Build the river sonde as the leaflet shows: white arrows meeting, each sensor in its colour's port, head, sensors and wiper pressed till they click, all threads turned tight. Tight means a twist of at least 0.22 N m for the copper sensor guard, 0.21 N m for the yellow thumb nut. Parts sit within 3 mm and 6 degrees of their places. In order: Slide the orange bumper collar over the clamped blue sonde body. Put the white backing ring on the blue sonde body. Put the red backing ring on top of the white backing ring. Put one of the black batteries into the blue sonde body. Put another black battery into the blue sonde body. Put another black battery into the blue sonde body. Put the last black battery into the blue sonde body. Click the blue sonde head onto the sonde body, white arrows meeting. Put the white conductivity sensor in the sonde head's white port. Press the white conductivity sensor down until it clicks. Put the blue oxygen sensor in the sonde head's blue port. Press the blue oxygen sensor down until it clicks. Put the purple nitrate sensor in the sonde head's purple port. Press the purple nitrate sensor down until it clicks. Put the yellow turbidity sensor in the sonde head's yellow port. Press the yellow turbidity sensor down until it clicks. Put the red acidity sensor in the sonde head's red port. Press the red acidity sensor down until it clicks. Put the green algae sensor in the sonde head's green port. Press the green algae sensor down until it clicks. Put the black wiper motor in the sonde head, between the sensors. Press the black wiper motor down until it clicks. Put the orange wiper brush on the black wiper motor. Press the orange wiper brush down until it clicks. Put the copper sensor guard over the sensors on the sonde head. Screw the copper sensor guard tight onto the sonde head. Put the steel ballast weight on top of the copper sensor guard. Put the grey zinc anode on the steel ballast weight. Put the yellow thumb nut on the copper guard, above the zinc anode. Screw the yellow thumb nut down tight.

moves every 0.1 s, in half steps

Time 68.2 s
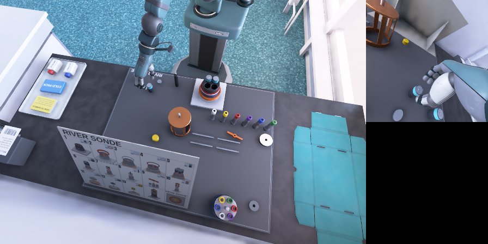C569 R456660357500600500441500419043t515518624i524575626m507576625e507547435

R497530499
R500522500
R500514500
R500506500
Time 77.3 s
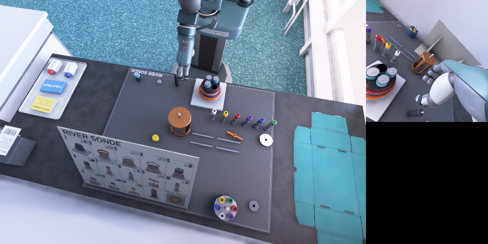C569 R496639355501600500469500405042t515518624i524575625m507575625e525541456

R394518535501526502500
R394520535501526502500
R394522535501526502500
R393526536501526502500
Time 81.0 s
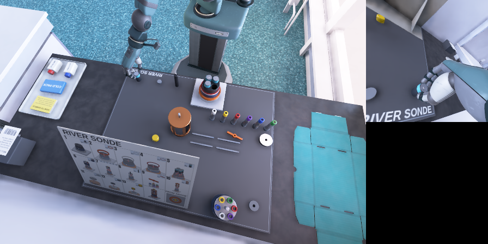C569 R439665374500600500428500431022t515525625i523564626m507561626e501548438

Rt501513497i500492498m499498498
Rt501510498i499495499m499500498
Rt501510498i499494499m500497499
R500496500t501510497i499493498
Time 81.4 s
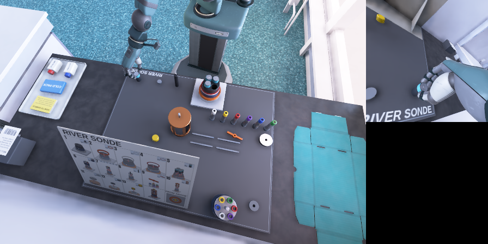C569 R439665374500600500428500431019t515528624i524563626m506562625e501548438

R504480500t501511497i499492498m500496499
R510462497500498500500t501511497
R529452490500494500500
R550448484500490500500t502512497i498492497m500496498
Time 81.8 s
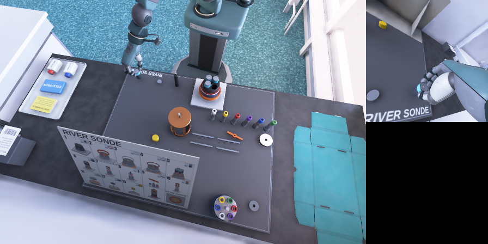C569 R442658373500600500429500429019t515529624i525563626m506561625e506546441

R570444479500484500500t502514496i498491497m500495497
R582444472500482500500t502515496i498490497m500494497
R588446470501480497500
R590446469501480497500m500495498
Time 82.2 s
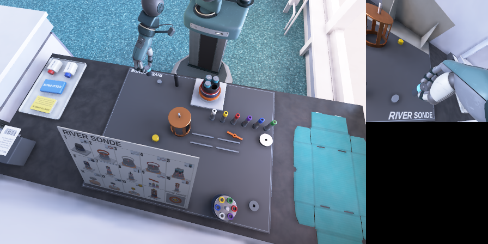C569 R458647368500600500439500421018t515529624i524562626m507561624e517542449

R591448468500478500500
R594450469500476500500
R596454468499476498500
R598458467499476498500
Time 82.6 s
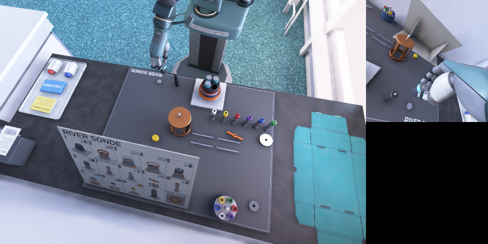C569 R477636362499600500454499411018t515528624i524562626m507561624e524541457

R601470465501474497500
R605480464501474497500
R607488463499474498500
R609492464499472498500
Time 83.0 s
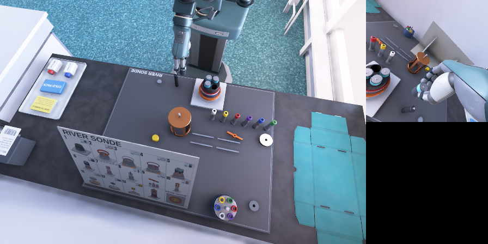C569 R498631355500600500472500404018t515528624i524562626m507561624e526540460

R608496466499472498500
R607500467499474498500
R597504470499478498500
R583508474499482498500
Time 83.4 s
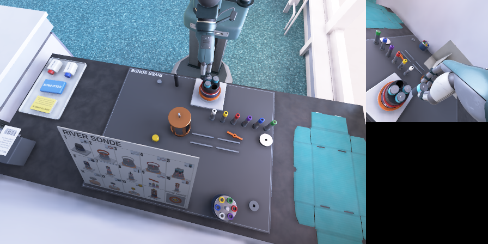C569 R519630348499600500490500400018t515528624i524562626m507561624e526541457

R560516481499486498500
R538520488500492500500
R521514494
hold
